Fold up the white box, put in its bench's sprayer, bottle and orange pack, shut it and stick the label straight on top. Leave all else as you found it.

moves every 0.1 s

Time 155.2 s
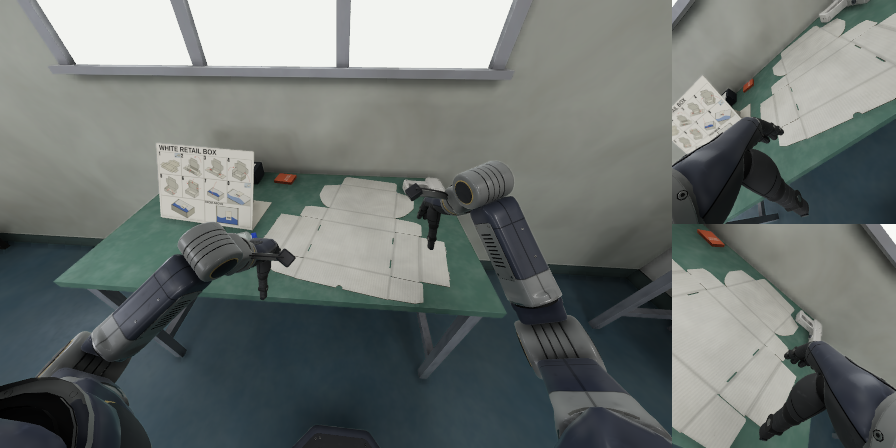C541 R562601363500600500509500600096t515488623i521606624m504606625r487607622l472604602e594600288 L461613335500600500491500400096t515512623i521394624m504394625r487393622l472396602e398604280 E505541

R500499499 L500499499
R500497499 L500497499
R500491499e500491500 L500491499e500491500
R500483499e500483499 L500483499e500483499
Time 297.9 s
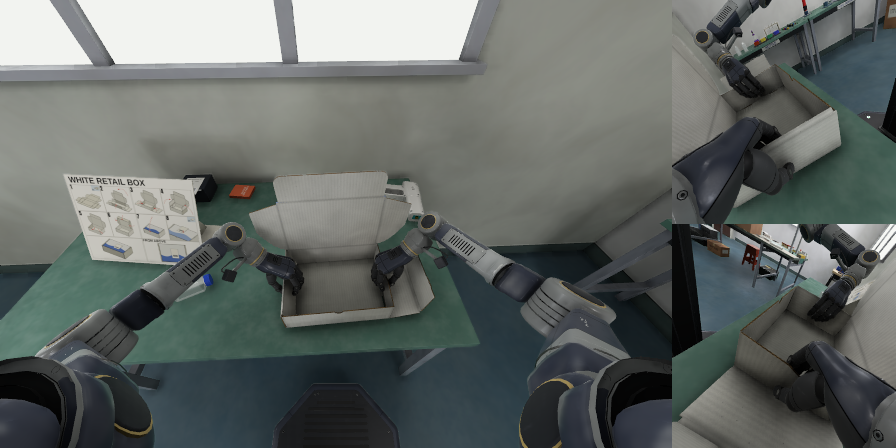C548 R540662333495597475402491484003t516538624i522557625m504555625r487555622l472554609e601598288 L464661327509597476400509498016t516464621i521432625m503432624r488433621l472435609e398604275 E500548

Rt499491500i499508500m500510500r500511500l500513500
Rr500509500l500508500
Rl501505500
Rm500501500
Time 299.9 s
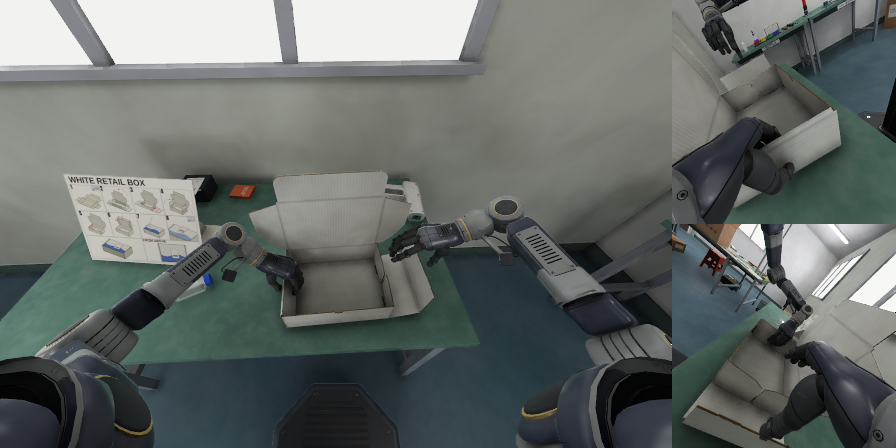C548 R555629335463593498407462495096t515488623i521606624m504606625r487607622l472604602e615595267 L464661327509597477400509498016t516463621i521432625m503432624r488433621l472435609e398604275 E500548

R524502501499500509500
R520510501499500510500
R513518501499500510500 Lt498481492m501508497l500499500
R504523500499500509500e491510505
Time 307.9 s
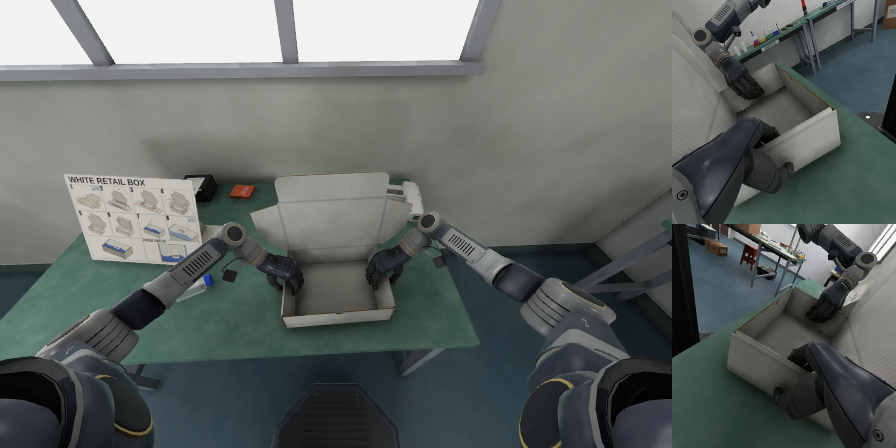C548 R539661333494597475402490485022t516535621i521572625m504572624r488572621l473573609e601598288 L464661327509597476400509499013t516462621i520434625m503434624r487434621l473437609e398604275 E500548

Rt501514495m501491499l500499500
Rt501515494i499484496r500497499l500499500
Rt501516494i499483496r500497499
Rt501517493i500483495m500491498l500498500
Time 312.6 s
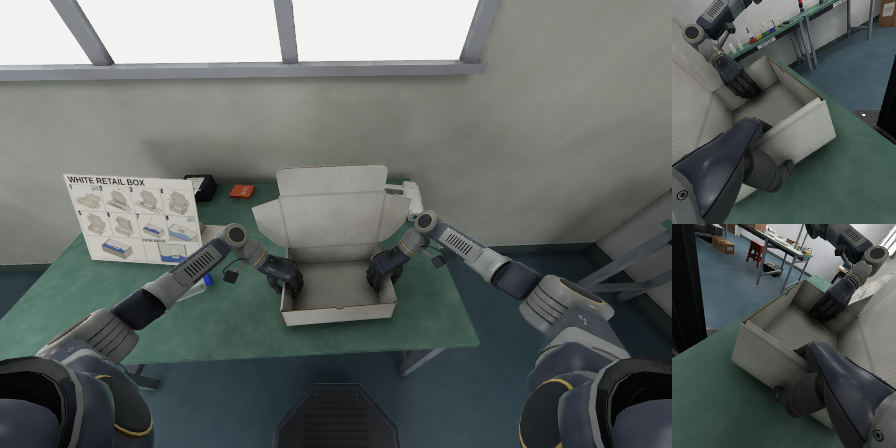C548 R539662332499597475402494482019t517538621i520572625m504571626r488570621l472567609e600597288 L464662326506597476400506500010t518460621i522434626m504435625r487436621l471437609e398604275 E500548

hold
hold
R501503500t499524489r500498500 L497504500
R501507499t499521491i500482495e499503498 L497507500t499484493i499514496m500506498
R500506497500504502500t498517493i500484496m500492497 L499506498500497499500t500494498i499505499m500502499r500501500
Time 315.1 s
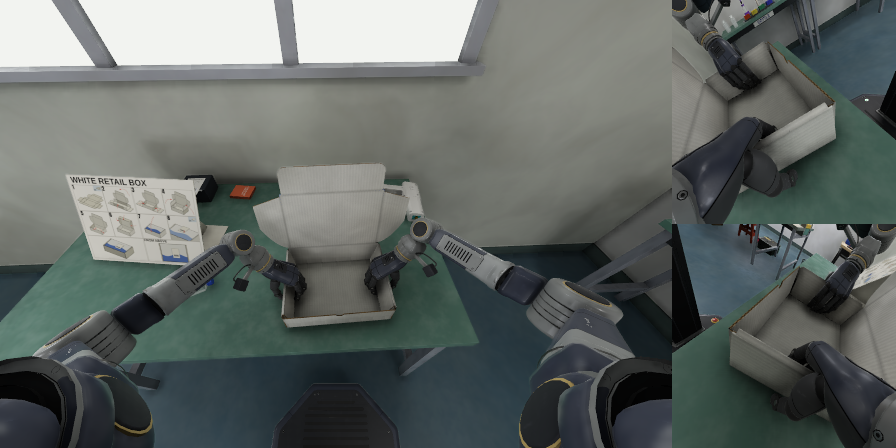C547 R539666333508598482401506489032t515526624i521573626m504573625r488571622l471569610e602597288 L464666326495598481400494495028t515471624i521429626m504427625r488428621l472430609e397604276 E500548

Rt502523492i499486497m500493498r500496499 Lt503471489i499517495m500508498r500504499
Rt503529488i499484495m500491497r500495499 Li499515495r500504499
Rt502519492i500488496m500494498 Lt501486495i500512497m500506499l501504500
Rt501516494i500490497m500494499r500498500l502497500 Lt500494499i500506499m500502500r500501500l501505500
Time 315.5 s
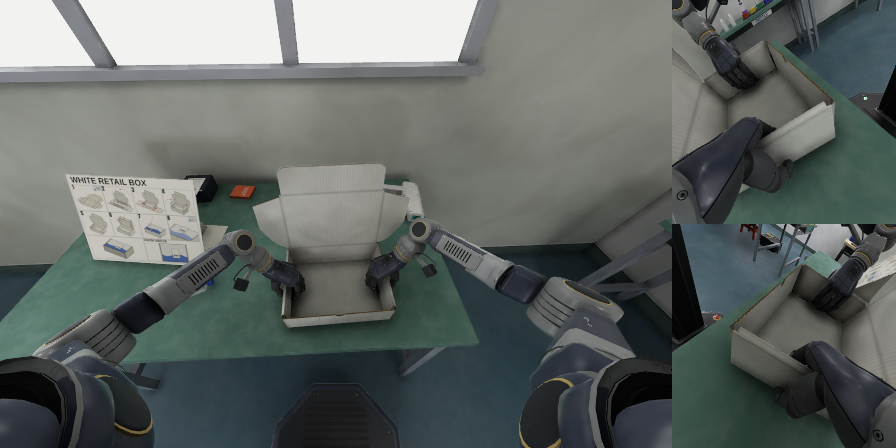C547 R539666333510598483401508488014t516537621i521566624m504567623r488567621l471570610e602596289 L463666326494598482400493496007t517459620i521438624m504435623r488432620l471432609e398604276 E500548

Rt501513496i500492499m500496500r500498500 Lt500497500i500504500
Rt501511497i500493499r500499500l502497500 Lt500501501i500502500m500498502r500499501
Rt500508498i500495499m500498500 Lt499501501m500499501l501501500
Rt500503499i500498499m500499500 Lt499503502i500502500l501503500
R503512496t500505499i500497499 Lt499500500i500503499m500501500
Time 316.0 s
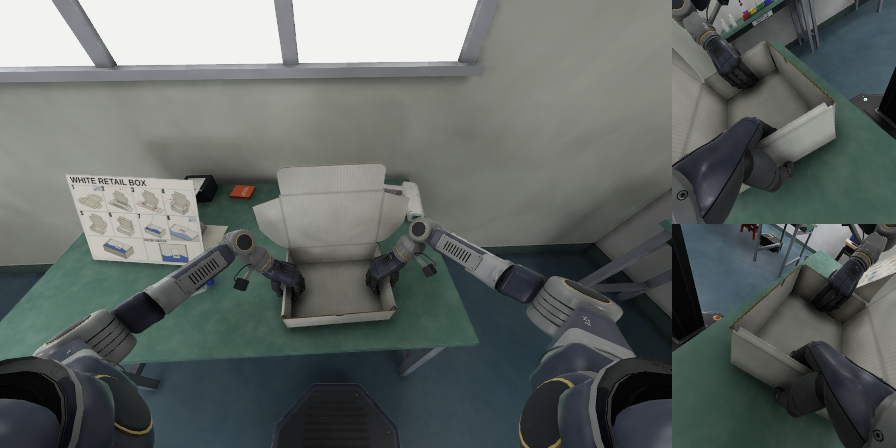C547 R539666333510598482401508488014t516536622i521565625m504565624r488566621l471566610e602596289 L464666326494598481400493495011t516462622i521437625m504434624r488431621l471436609e398604276 E500548

R503512496493501502500t501516494i499491497m500496499r500498500 L495512497494499499500t501489496i500509497m500504499r500502500
R504511496493501503500t503525489i499486496m500493498r500497499 L495511497494499498500t503478490i499514495m500507498r500503499e501502501
R504510496494501503500t503525488i499486495 L496510497494499497500r500503499
R504509496493501503500t503527487i500485495m500492497r500497500l501497500 L496509497494499497500t502480491i499512496m500504499r500503499l501501500
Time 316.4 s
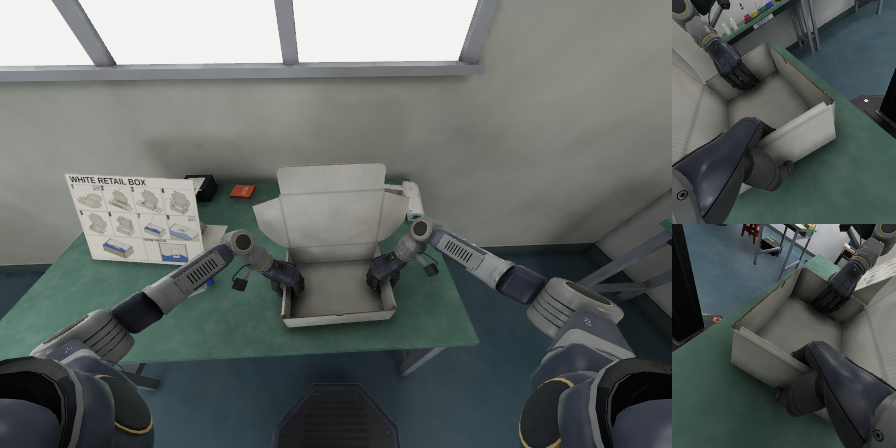C548 R539666333508598482401506486011t516537622i520562624m504563624r488563620l471566610e602596288 L464666326496598482400496496005t516460622i520440624m504440623r488434621l471438609e397603276 E500548

R504508496493502504500r500499500 L496508497494498496500t502481492r500501500
R504507496493503505500t503527487i500486495m501493497r500499500l501497500 L497507497494498495500t503478490i500513495m500503499r500501500
R504505496493503507500i500486495r500498500 L497504497494498494500t503475488i500514495m500504499r500502500
R504502496493503508500 L498502497495498493500t504473487i500516494m500505499l502502500
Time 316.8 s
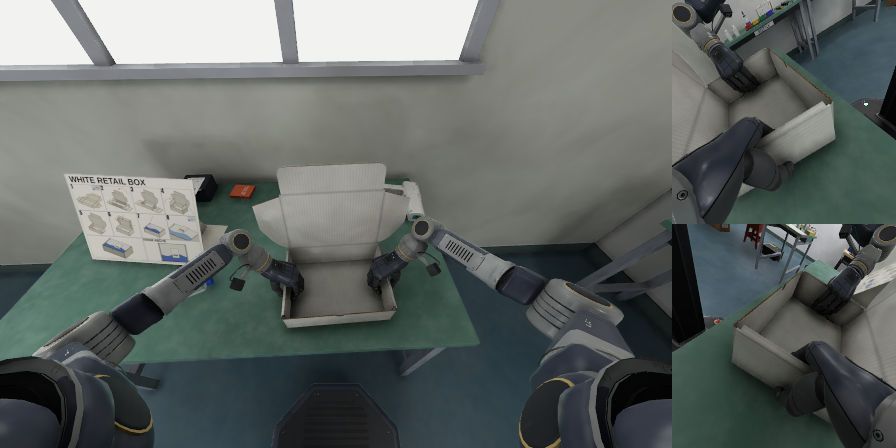C548 R539665332505598481401503485009t516537622i521561624m504561624r488561620l471562610e602597287 L464665325500598481400499498004t515461622i520442624m504441623r488436620l471439609e398604274 E500548

R503500496493504509500t503528487m500494498e499505495 L499499497495497492500t504472486
R503498496493504510500r500498500 L499497497495497491500t504471486r500502500l501502500
R503499496t503529486i499487495 Lt504470485
Rr500498500 Lr500502500
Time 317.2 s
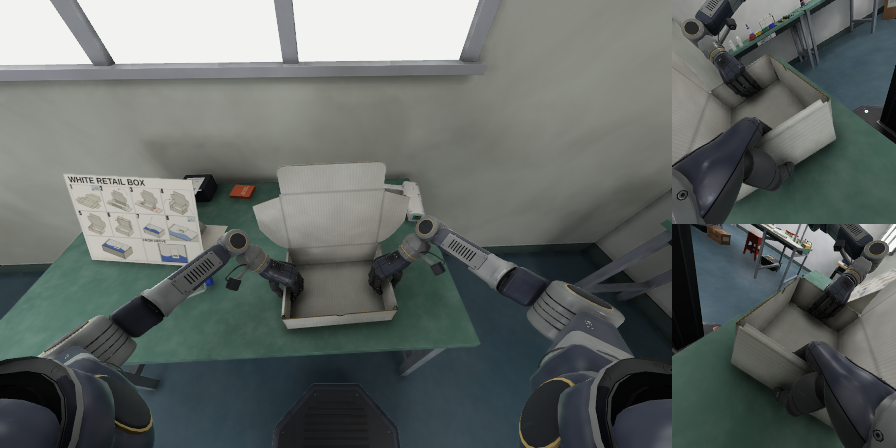C548 R539664331500598479401497484009t516536623i521560624m504560624r488559621l471562610e602597286 L465664324505598479400505499004t516462623i521443625m504443623r488438620l471442609e398605273 E500548

hold
Rr500498499 Lr500502500
hold
Lr500502500
Rm500496498
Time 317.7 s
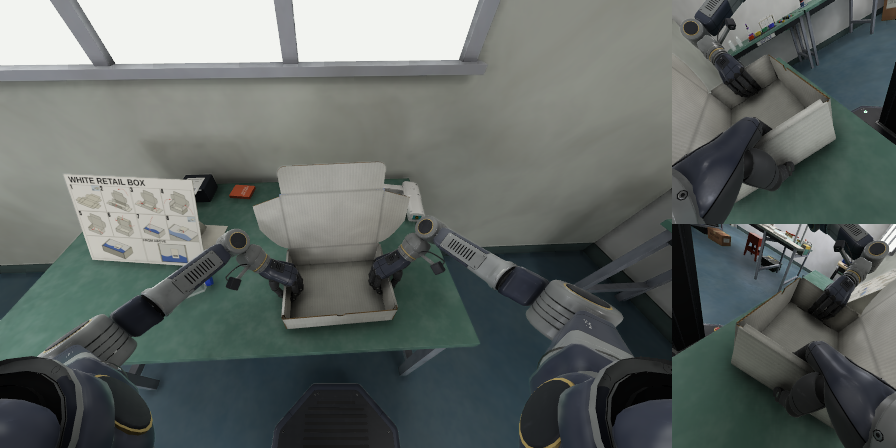C548 R539664331500598478401497484009t516536623i521560624m504560624r487559620l471562610e602597286 L465664324505597478400505499004t516462623i521443625m504443623r488441620l471442609e398605273 E500548

R503503496496505506500r500499500 L498502498498495494500r500502500
R503505495496505507500 L499504497
R504505495496505508500 L499505497497496493500
R505506494t503527488i499490496m500497498 L498505496t502476490i500510496m500502499r500501500
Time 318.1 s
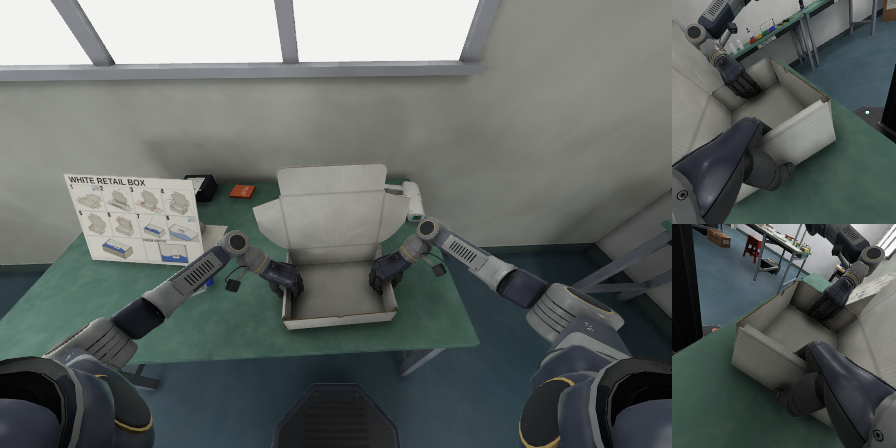C548 R540665331498598479402494483009t515536623i521560624m504560624r487559621l471562610e603598285 L465665324507598479400507500004t516462623i520443624m504443623r488443620l471442609e398606272 E500548

R506507495t502521492i500493497m500499499 L497506497t501491497i500503499m500500499r500499500
R508509496495505505500t502516494i500496498m501500500r501500500 L494508497496495496500t501500500i500499500m500499500l500499500
R510510496494506503500t502513496i500497499 L492509497496495497500t501500500i500499500m500498501
R512512497494506502500t501509498i500497499m500499500 L490511498495495499500
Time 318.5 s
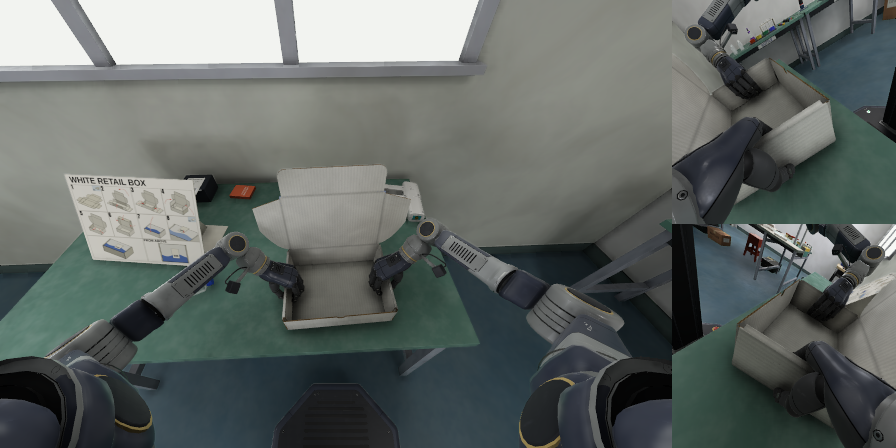C548 R540665331499598480402495483011t515536623i520562625m505561625r488560621l471562610e603598286 L465666324507598480400507500009t515465624i521440625m504441624r488442620l470441609e398607272 E500548

R513512497494505502500t500503499i500498499m499499499r499499500 L489511498495495500500t501500499i500500499m500499500r500499500l501498500
R513512497494506501500t500499500i500499500m499500500r499500500l500501500 L489512498495495501500t500507500i500495500m500493500r500493500l500492500
R513513497494506500500t500497500i500501500m500501500r500501500l500503500 L489512498495495501500t500510500i500492499m500490500r500492501l502491500
R514513497495506500500t500496500i500502500m500503500r500503500l500504500 L488512497495495501500i500492500m501490501r500493501l502492500
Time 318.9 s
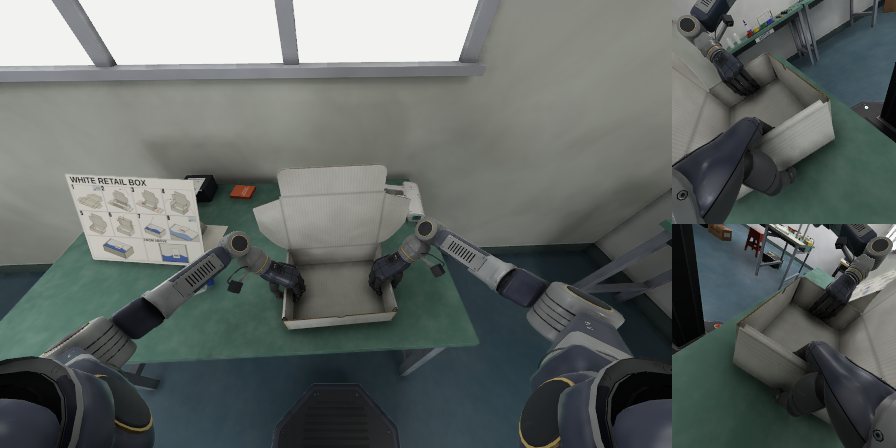C548 R540666331502598481401499483015t515534623i520564625m504563625r487561621l471564610e603598287 L465666325503598481400502499024t515472624i520433625m504433624r488435621l470434609e398606273 E500548

R514513497495505499500t500495500i500503499m500504499r500504500l501505500 L488512497494495501500t500504501i501495500m501492502l503495500
R514513497494505499500t500495500i500503499m500503499r500504500l501505500 L488512497494496502500t500505501i501493500m500492501r500493500l502493500
R514513497494505499500t500488501i501510500m500511500r500512500l501511500 L488512497494496502500t500507500i501491499m500496500r500492500l502492500
R514514497495505499500i501511501m501511501r501512500l502510500 L489512497494495501500t500506500i500492500r500491500
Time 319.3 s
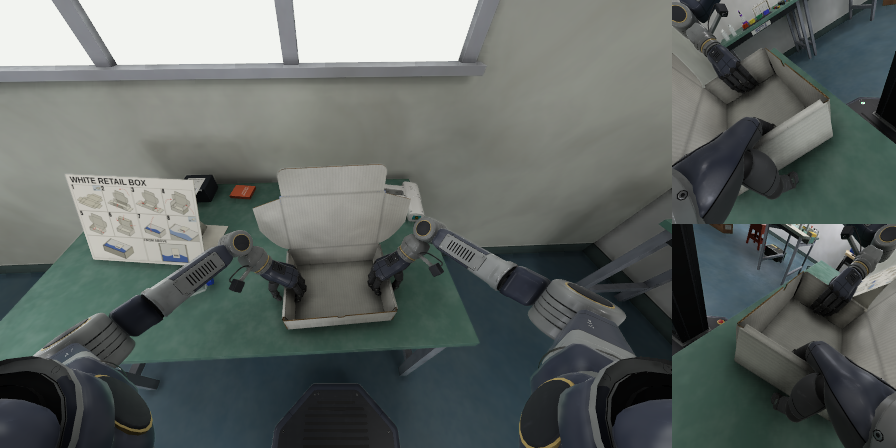C548 R541665332507598481401504483033t515525624i521573625m503572624r487571621l470573610e603597287 L464666325497598481400497499040t515479624i521423624m504424625r488426621l471425609e398605275 E500548

R514514497495506499500i501510501m501511501r501511500 L489513497494495501500i500495500m500501500r500494500
R514514497494505499500i501506500r501507500 L489513498494496501500i500502501
R514514497494505499500r500501500 L488513498494496501500i500505500r500502500
R513514497495505499500t500499500r500498500 L488513497494496501500m500503500
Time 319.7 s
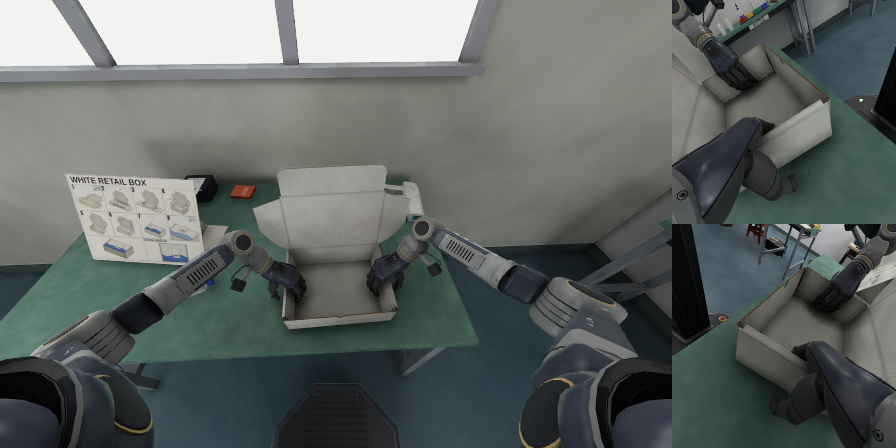C547 R542665332511598482402508484046t515520624i522581625m504580625r488579621l471577610e603596288 L463666325494598481400494498042t515481624i521423625m504424625r488423621l471424609e397604276 E500548

R513515497i500499500m500499501r499496500 L489513497494496501500i500503500
Ri500498500m500498501r499496500 Li500503500m500503500e499502497
Ri499496500m500497501r500496500
Rm500497501r500496500
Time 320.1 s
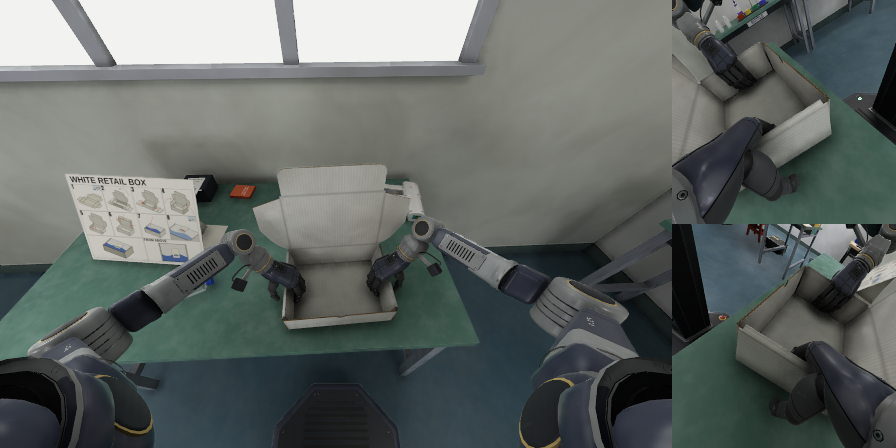C547 R542665332511598482402508484045t515519624i521579625m504579625r487577621l471577610e603596288 L463666325493598481400492499041t515481624i521425625m504426625r488425621l471424609e397602277 E500548

R513514497t500497500i499500500m500499501r500499500l501503499 Lt500503500i499499500m500499500r500498500l502496500
R513513497i500501500 L489516498m499498500
R513512497l501502500e501502497 L489520498i499499500m499498500
R513511497r500499500l501501500 L489523497t500501500i500499500m499498500
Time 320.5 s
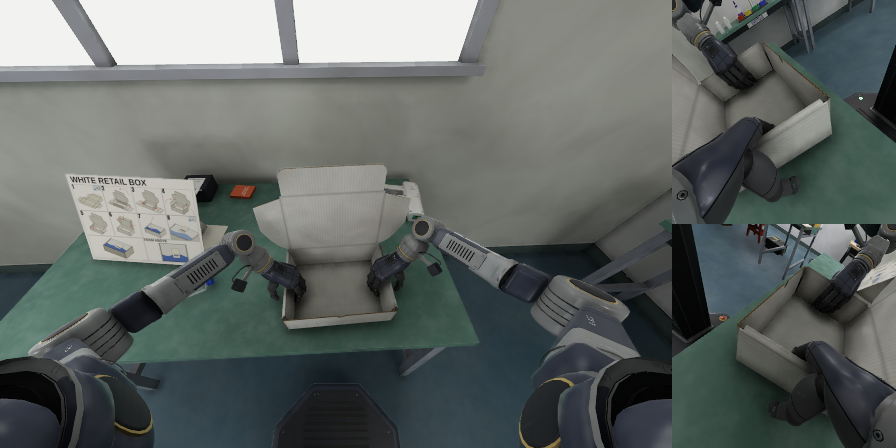C547 R542665332511598481402509484048t515517624i521580625m504580626r487578622l471580609e603595289 L463666325493598482400493499044t515484624i520424625m504425625r488423621l471421609e397603277 E500548

R512511498 L489526497m500497500
R512511498 L488526497
R500501501500500500500m501498500 L500501502500500500500t500499500l501500500
Li500501500m499497502r499500501
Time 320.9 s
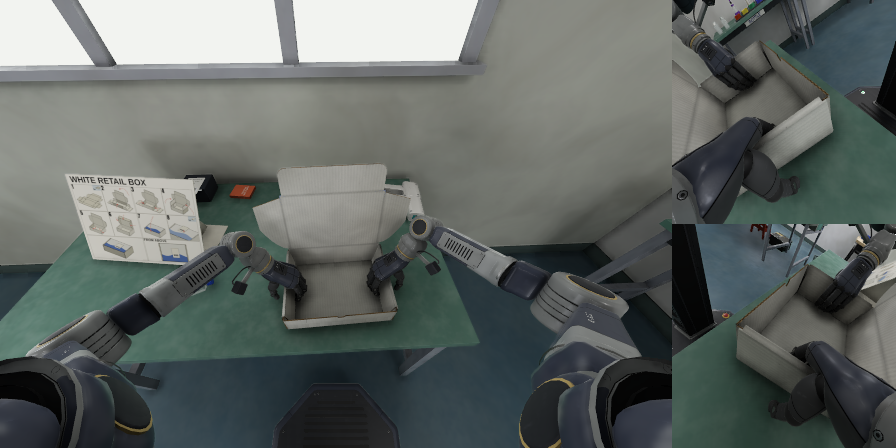C548 R542665331515597483402511482048t515517624i521580625m505579626r487577622l472580609e603594289 L464665325492599487400492500046t515483624i521422625m504422625r488423621l472420609e397603274 E500548

R501502500
Ri500498500r500501500 Lm500500501
Ri500497500m499499500 Lm500500501
R504501499498502501500t500493500i500504500m499506499r500508500l501505500 L497502498497499500500t500508500i501493500m500491500r500492500l501494500
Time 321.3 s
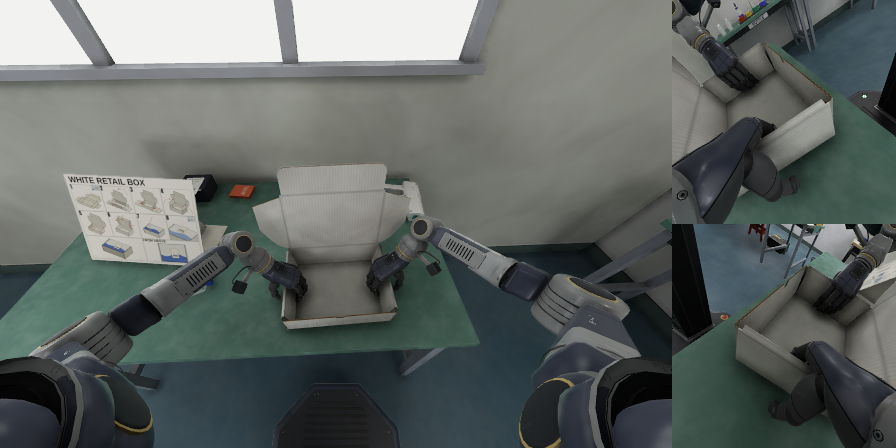C548 R542665331513597482402510483048t515516624i521579625m504579626r487578622l472580609e603594288 L464666325494599484400494499045t515483624i521423625m504423625r487423622l472420609e397604274 E500548

R506500498498503502500i500506500m499508499 L495500497495498500500i501491500m500490500
R507500498498504502500i500506500m500508499 L493499497495497501500i501491500m500490500l500494500
R508500498497504502500m500504500l500503500 L492498497495497501500m500497500
R509499498497504502500m500501500 L491498497495497500500m500502500l500499500
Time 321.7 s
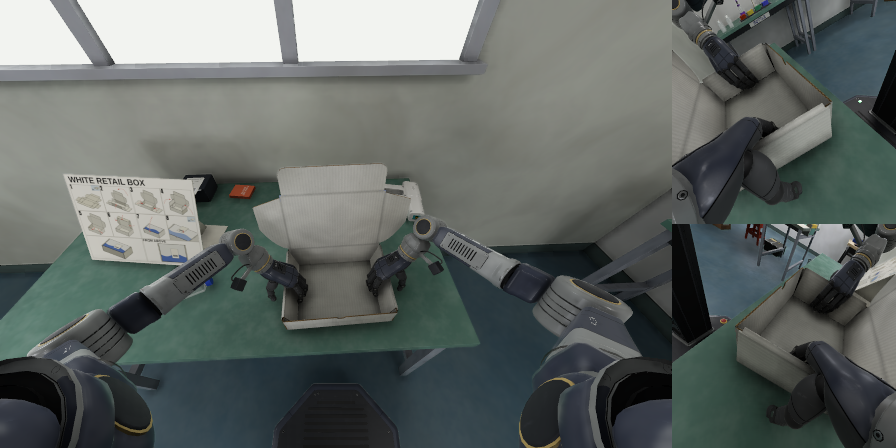C548 R542664330511597478401508486063t515510624i520587625m504588625r487586622l473586609e604594287 L463664323493597478400493497064t515491624i522412625m503412625r487414622l472413609e397603274 E500548

R510499498497505502500i501499500m500498500r500499500 L490498498495496499500i500502500e497496500
R512502499i501498500m500497500r501498500 L489500499496496499500i499503500m501504500r501502499
R513506500i501497500r501497500 L487505499i499503500m501505500r501503499
R515510500i501496500m500497500 L486509499i500503500
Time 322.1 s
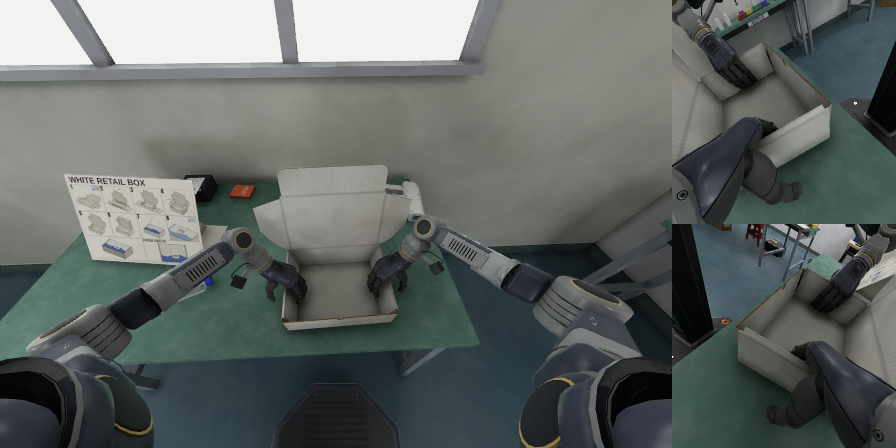C548 R543664330511597478401508485063t515510624i521587625m504587625r487586622l472587609e604594287 L463664323492597476400491498063t515491624i521413625m503413626r487414621l472413609e396601276 E500548

R516512501m501496500 L484511500i500504500m501505500
R517515501i501496500r501497500 L483514499497495498500r501502500
R519517501i500496500 L481517499m501505499
R519518500t500508500i500499500m500500501r500500499l501492500 L481518499t500492500i501500500m500501499r500509500l501508500
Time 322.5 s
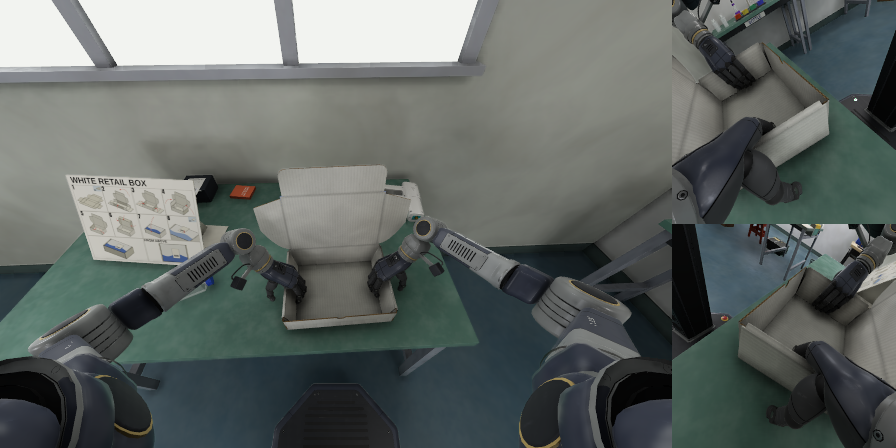C547 R543665332511598482402508483061t515510624i522585625m505585625r488584622l471586609e603595288 L462665324491597479400491500060t515491624i521415625m504416625r488416621l471414610e397602278 E500548

R519518500t501504500i499497500m500499500r499500500l501495500 Lt500488500i500499500m500499500r500511500l502511500
Rt501514499i499491500m500496500r499498500e502507492 Lt500498500i500502500m500501500r499500500l502503499
Rt502523496i499484499m500492499r500496500 Lt501489499i499510500m500506500r500502500l502500499
Rt502531492i499480498m500490498r500495500 Lt502478495i499518499m500511499r500503500l502499500
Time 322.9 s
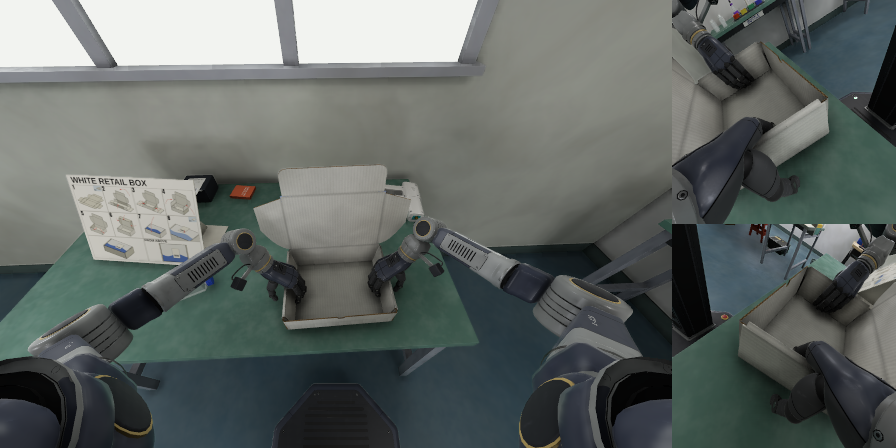C547 R543665332512598483402509483036t516530622i521580625m505581625r487582621l470581609e604594289 L462666325491598480400491501046t516479624i521418626m504418625r488419621l470422609e397602278 E500548

Rt502522493r500495500 Lt503468491i499521497m500513498r500505500
Rt502518493i499478496m500488498r500495500l503494500 Lt502477492i500518497r500505499
Rt500506498i499481496m500490499l503490500 Lt501486495i500519496m500512498r500504499l503506500
Rt497473508i500498500m499498502r500495500l503496500 L481516498t497524507i500501500m500501501r500504500l503503500
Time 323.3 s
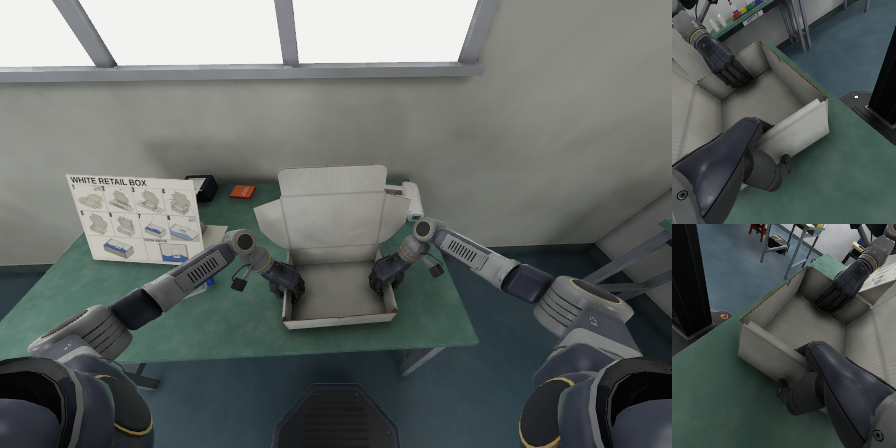C547 R543666332512598483402509483009t517547617i521571625m505571624r488576621l470573609e604594288 L462666325490598481400490501007t518453617i521430625m504430624r488425621l470426610e397602278 E500548

Rt497467508 Lt497529509m500499502
Rt498473506m499501502
R519517500t500493501 Lt500509501m500500501
Rt500502500i500496500 Lt500501500
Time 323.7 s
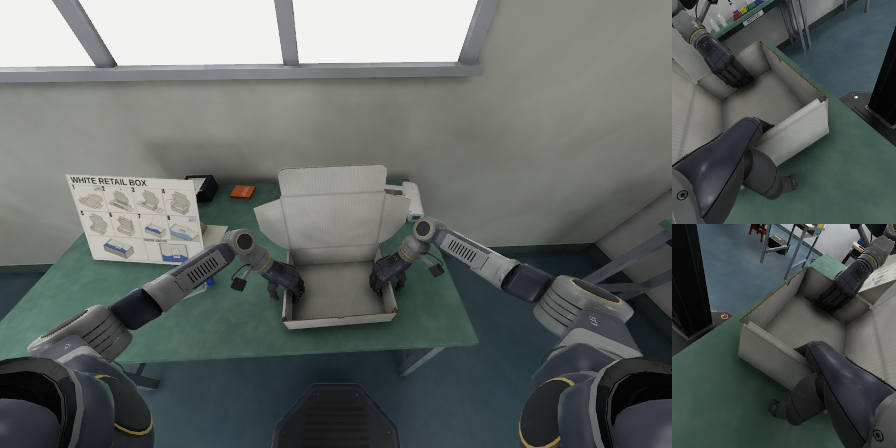C547 R543665332512598483402509483041t515518624i521575626m504574626r487573621l470574609e604594289 L462666325491598481400490501039t515480625i521425626m504426626r488427621l470426610e397602278 E500548

L481517498i500503500m500501500
Rt500502500i500495500m500498500 Lt500499500i500504500
hold
Ri499494499 Lm500502500
Li500505499
Rm500498499 Lm500502499
Ri500494498 Li500505499
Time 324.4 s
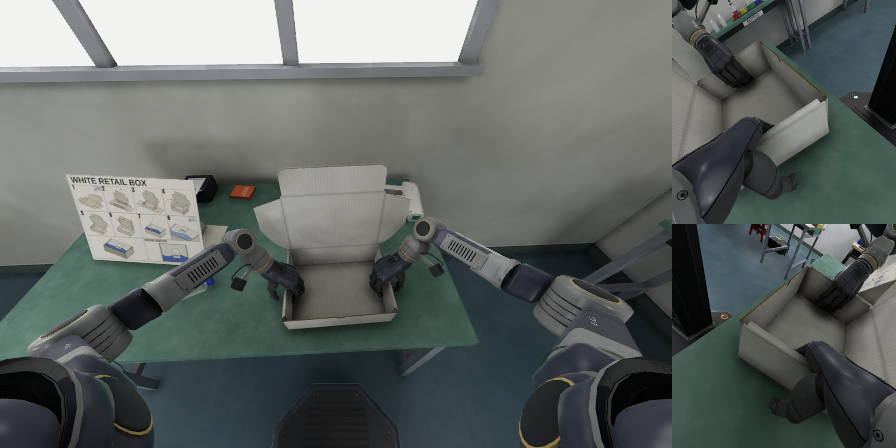C547 R543665332512598483402509483037t515521624i521574626m504573625r487573621l470574609e604594289 L462666325491598481400490501037t515479625i521426626m504427625r488427621l470426610e397602278 E500548

Li500505499
R519516499t500493500i500502499m500506500r500507500l503508500 L482515498t500507500i500498499m500494500r500493500l503492500
R518512498i499503499m500507500 L483512497i500496499m501493500
R517509498i499502499m500507500 L484509497i500497499m501493500
R516507497i500499499 L485506497t500502500i500500499m501496500
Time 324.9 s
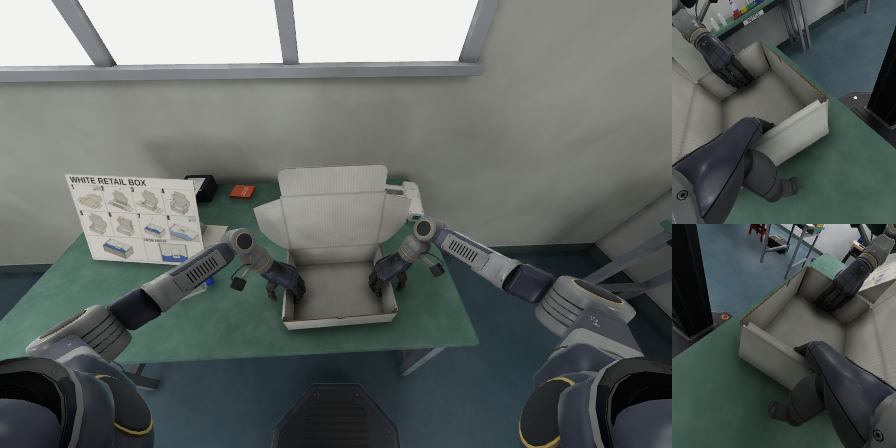C548 R543665331512598482402509483050t515515624i520580625m504580625r487579621l470581610e604594287 L462665324490597480400490500050t515485625i521420625m504420625r488421621l471419610e396602277 E500548

R515504497m501502500 L486504496i500502500m500498500
R514501496494508503500i500496500m501500500 L487501496
Li500504500m500501500
R514506497i501494500m501498500 L487506497i500505500m500502500
